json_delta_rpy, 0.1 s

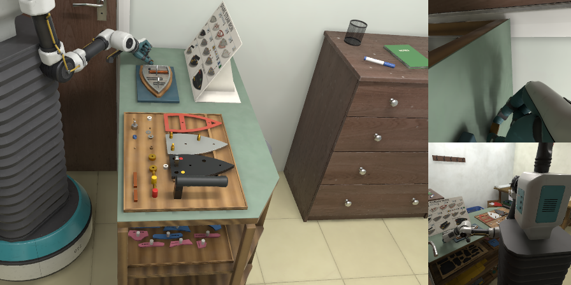R 547 -275 13, 48 -55 -68, 75 66 0, 5, tips 16 31 124, 16 59 126, 7 44 66, -10 42 59, -22 40 53. Base. Camera -980 -1213 979, 74 28 -61, 44 -89 13

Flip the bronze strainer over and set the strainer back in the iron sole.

{"arm": {"grip": 0.00}}
